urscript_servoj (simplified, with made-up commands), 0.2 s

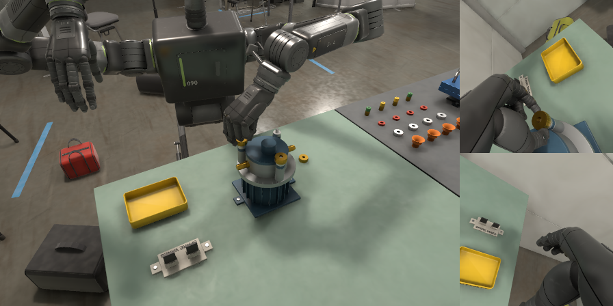R joints 135 58 -76 111 -86 102 -127, 435 -249 1129, 0 0 -100, 100 0 0, 96, tips 15 -12 123, 21 106 124, 4 106 125, -13 107 122, -28 104 102. L joints -52 141 78 103 118 -55 -10, 481 53 979, 0 1 -100, -34 94 1, 13, tips 14 -27 124, 15 -66 124, 6 -44 71, -10 -40 63, -21 -39 56. Torso joints 174. Base. Camera 1037 -51 1417, -76 10 -65, 17 98 -5
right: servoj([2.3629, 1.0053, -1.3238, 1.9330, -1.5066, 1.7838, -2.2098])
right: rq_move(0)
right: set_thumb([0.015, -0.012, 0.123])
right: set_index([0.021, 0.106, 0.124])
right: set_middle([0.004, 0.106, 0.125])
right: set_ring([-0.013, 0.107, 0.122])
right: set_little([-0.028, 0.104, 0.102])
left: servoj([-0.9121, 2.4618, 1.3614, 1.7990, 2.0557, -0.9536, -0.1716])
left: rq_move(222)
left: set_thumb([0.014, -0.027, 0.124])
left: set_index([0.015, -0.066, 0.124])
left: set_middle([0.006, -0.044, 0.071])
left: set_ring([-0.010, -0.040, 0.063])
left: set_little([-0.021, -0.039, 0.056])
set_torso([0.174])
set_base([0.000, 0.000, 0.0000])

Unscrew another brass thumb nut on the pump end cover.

left: servoj([-0.7365, 2.4876, 1.1992, 1.9423, 1.7867, -0.8540, 0.4654])
left: rq_move(255)
left: set_thumb([0.016, -0.036, 0.122])
left: set_index([0.016, -0.058, 0.123])
left: set_middle([0.006, -0.044, 0.069])
left: set_ring([-0.010, -0.040, 0.061])
left: set_little([-0.020, -0.039, 0.055])
set_base([0.000, 0.000, 0.0001])
